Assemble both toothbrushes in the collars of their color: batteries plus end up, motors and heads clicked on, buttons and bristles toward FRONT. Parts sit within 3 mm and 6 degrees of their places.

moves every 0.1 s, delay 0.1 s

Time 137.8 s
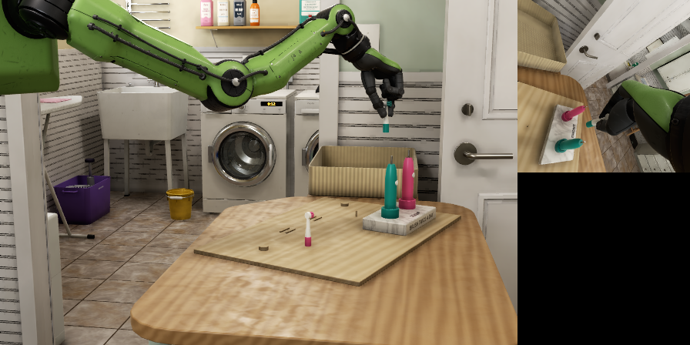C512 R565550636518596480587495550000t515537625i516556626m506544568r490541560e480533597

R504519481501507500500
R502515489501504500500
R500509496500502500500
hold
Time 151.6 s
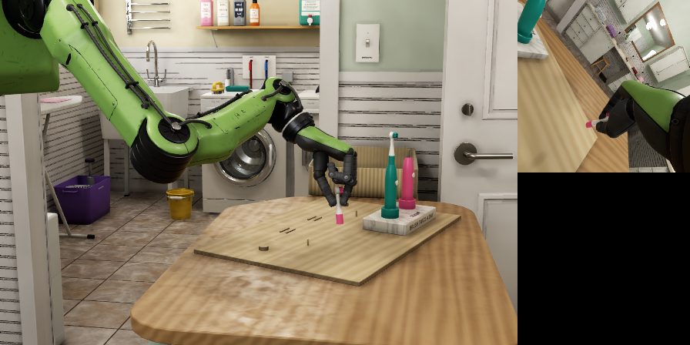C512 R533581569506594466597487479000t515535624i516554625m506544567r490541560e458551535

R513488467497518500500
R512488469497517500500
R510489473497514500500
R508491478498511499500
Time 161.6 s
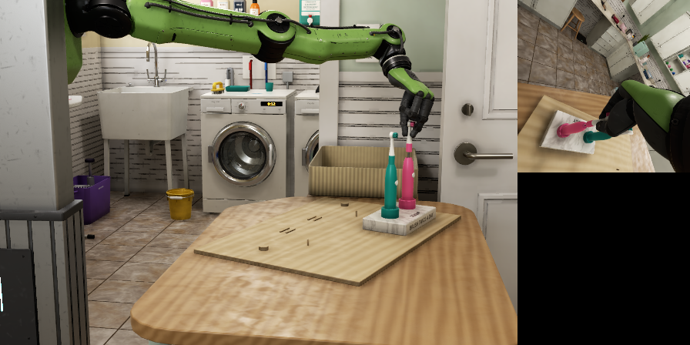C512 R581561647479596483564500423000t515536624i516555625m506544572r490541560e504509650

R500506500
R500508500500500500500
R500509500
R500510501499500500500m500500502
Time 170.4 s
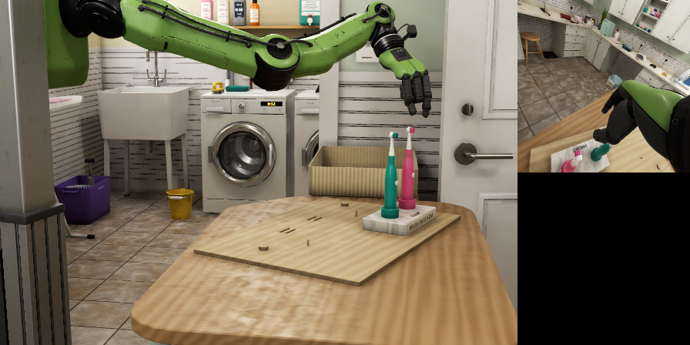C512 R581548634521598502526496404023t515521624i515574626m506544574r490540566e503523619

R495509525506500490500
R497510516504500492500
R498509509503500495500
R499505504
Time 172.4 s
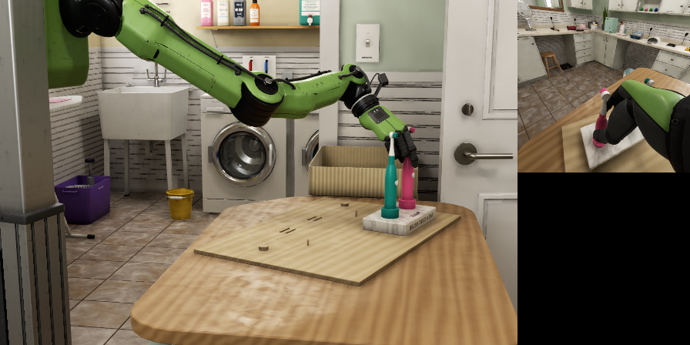C512 R580578647544589513528501404023t515520624i515574626m506544574r490540566e495540617

hold
hold
hold
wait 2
R500499500
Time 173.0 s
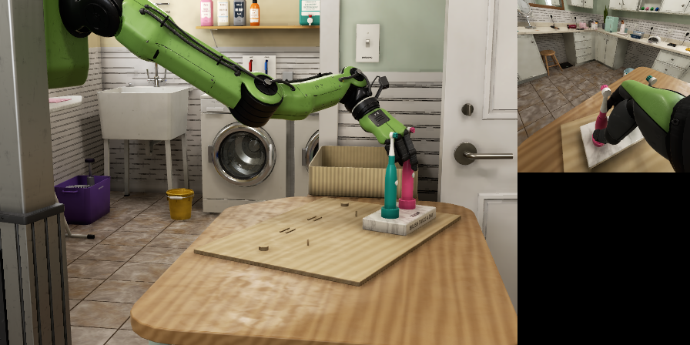C512 R580579647543589513527501404023t515520624i515574626m506544574r490540566e495540617

hold
R500499500
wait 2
Rt500506500i500494500
hold
Ri500494500
Rt500504500i500494500m500500501
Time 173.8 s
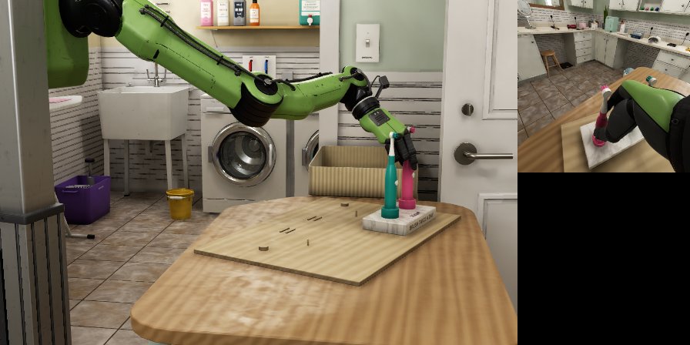C512 R580579647543589513527501404016t515525624i515569626m506544574r490540566e495540617

Rt500504500i500494500
Ri500494500
Rt500504500i500493500
Rt500501500i500496499
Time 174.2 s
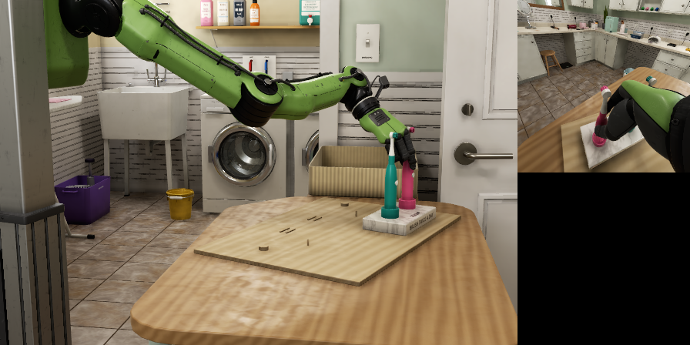C512 R580579647543589513527501404010t515528624i515564626m506544574r490540566e495540617

Rt500506498i501493497m500500498r500500499
Rt501511497i502489496m500500497r500500497
R500500500500499500500i502490497
Rt501512497m500500497r500500497
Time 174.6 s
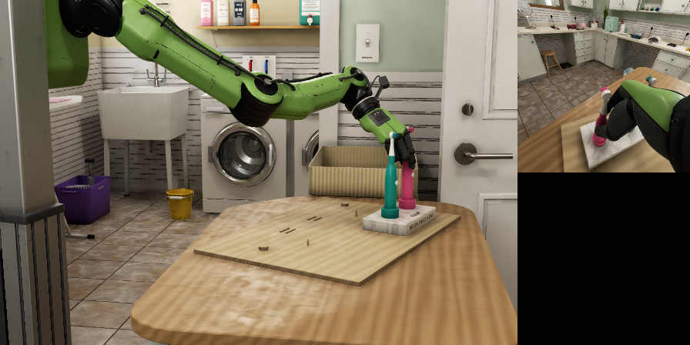C512 R580579647543589513528501404009t515529624i516561625m506544572r490540564e495540617

R500499500499499499500i501490497m500500497r500500497
R500499500499498499500i501489497m500500497
R500499500499498501500m500500497r500500497
R500499501498499505500m500500497r500501497
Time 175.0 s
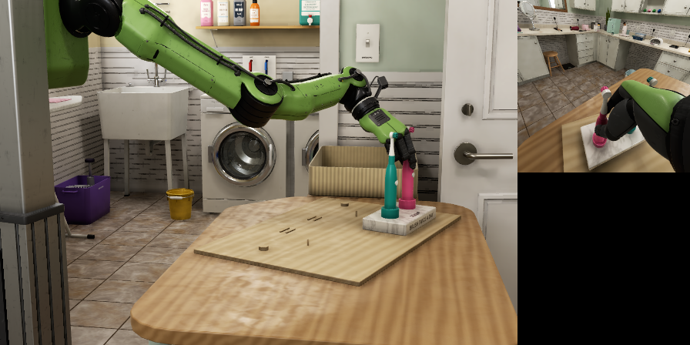C512 R580579647544589514530500405008t515529624i516562626m506544569r490540561e495540617

R500500501498499506500m500500497
Rm500500497r500501498
hold
Rm500500497r500501498
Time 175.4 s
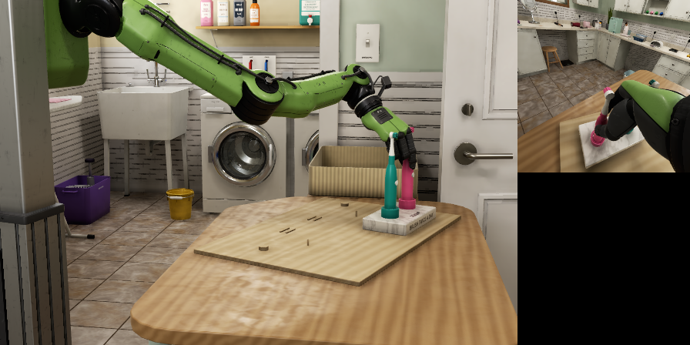C512 R580579647538592512531500405008t515529624i516562626m506544566r490541557e495539619

hold
hold
hold
hold
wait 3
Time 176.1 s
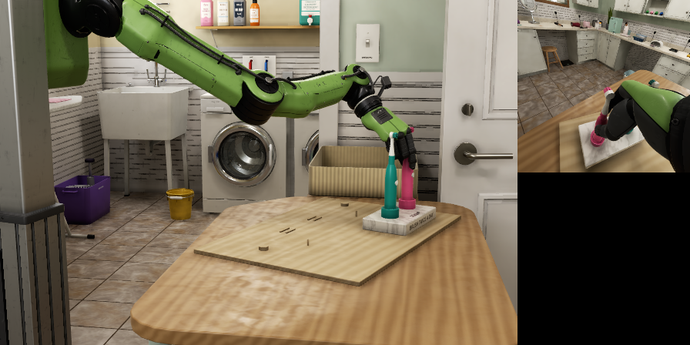C512 R580579647538592512531500405009t515529624i516562626m507544563r490542556e495539619

Rt500506498i501494498
Rt500499500i500499500
Rt500498500i500502500
Rt500497500i500503500
Rt500497500i500504500
Rt500493500i500509500m500500502r500499502
Rt500486500i500516500m500497504r500499505
Rt500484500i500517499m500499508r500499505
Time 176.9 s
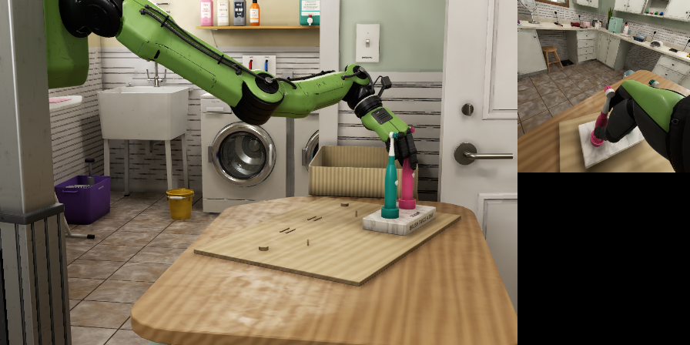C512 R580579647538592512531500405016t515524624i515567626m506544563r490542556e495539619

Rt500489500m500500508r500499506
Rr500499505
Rm500501504r500499504
Rr500500503
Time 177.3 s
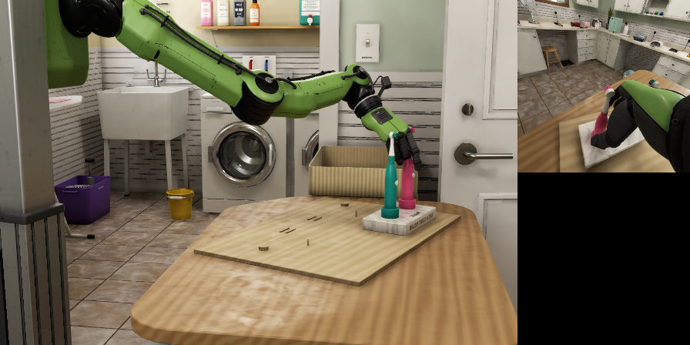C512 R580579647538592512531500405038t515510624i515584625m506543572r490540563e495539619

hold
hold
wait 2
R500495500
R499486500499500500500
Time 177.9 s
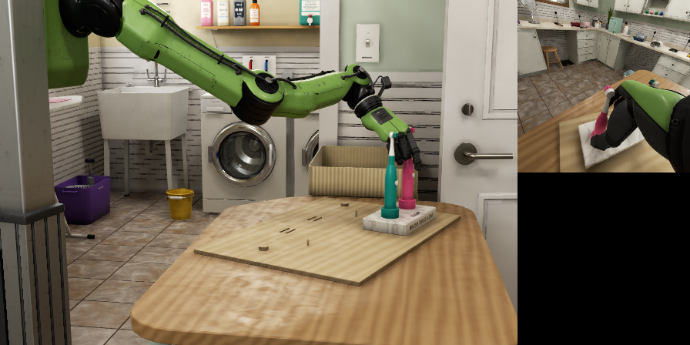C512 R580579647538592512531500405039t515509624i515584625m506543574r490540566e495539619

R499474500499501500500
R499464501499501500500
R500456501
R500450500499500500500
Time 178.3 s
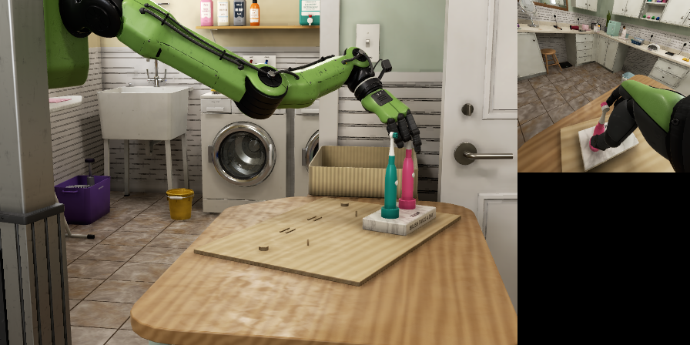C512 R580566647538592510530498405039t515509624i515584625m506543574r490540566e497536619

R497453499498498497500
R493463499496495492500
R489475498495493488500
R486484496494492486500
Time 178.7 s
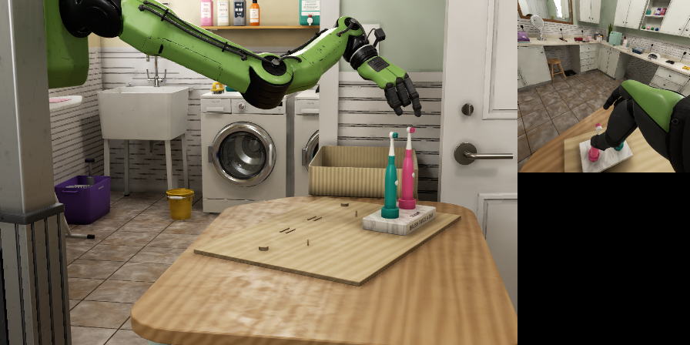C512 R578548647545589509534492406039t515509624i515584625m506543574r490540566e500531616

R483490496492491486500
R482492496491489488500
R482494498489488492500
R482496501487488496500
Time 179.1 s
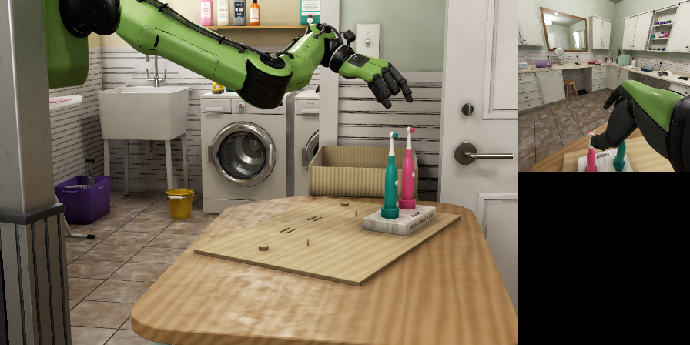C512 R571543645560580506544473415039t515509624i515584625m506543574r490540566e499530601

R483498503487488499500
R484500503486488501500
R486501503485489503500
R488501503485489504500
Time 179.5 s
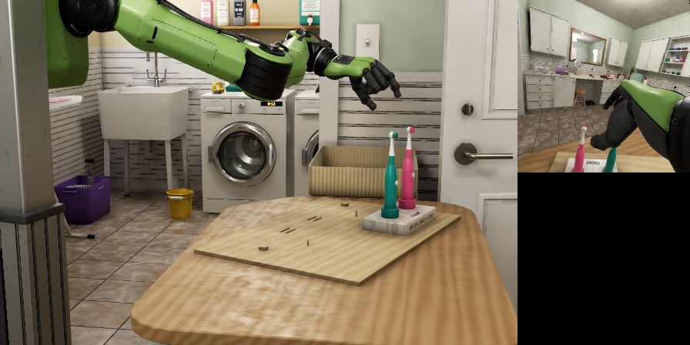C512 R564543646560580500558457431039t515509624i515584625m506543574r490540566e499525593

R490501503485490505500
R492501502485491506500
R494501501485492506500
R496501501485492506500
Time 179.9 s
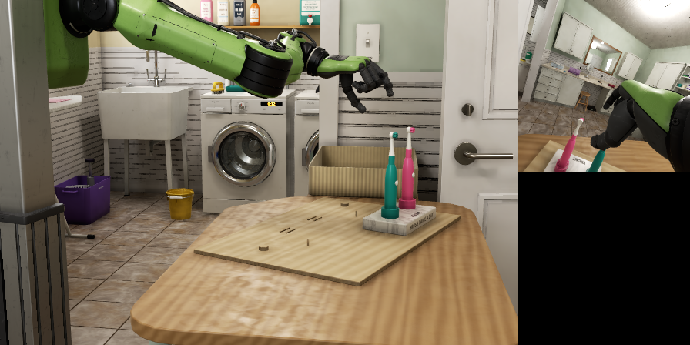C512 R560543646554584490571449451039t515509624i515584625m506543574r490540566e499524592

R497500501484492507500
R497500500484493507500
R498500500485493507500
R499499500485493507500
